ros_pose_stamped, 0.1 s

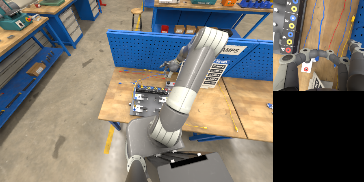R 584 -257 154, 9 34 -94, 98 -18 4, 0, tips 0 -12 159, 30 95 177, 0 6 161, -30 94 177. Base. Camera 8 144 889, 51 -10 -85, -19 -98 0
pose: {position: {x: 0.5839, y: -0.2569, z: 0.1543}, orientation: {x: -0.752, y: -0.634, z: -0.147, w: 0.100}}
gripper: {position: 0.0000}
thumb: {thumb_x: 0.0000, thumb_y: -0.0121, thumb_z: 0.1589}
index: {index_x: 0.0303, index_y: 0.0949, index_z: 0.1766}
middle: {middle_x: 0.0000, middle_y: 0.0059, middle_z: 0.1614}
ring: {ring_x: -0.0303, ring_y: 0.0944, ring_z: 0.1766}
base: {forward: 0.0000, left: 0.0000, turn_left: 0.000}

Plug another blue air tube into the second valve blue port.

pose: {position: {x: 0.5684, y: -0.2312, z: 0.1519}, orientation: {x: -0.764, y: -0.592, z: -0.227, w: 0.122}}
gripper: {position: 0.0005}
thumb: {thumb_x: 0.0000, thumb_y: 0.0130, thumb_z: 0.1399}
index: {index_x: 0.0303, index_y: 0.0940, index_z: 0.1769}
middle: {middle_x: 0.0000, middle_y: -0.0321, middle_z: 0.1274}
ring: {ring_x: -0.0303, ring_y: 0.0934, ring_z: 0.1766}
